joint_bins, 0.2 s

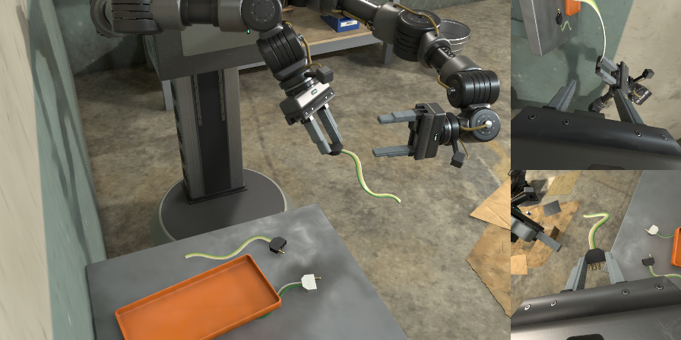R joints 114 1 -101 76 -60 -1 -45, 664 64 168, 51 31 -80, 55 -83 3, 34. L joints 86 27 -89 37 -48 90 -53, 664 182 152, -17 -98 2, -2 3 100, 70. Torso joints 588. Camera 1428 -352 809, -73 25 -64, 34 94 -2

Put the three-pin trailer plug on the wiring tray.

123 136 128 136 131 102 151 0 128 128 126 126 130 130 129 163 128
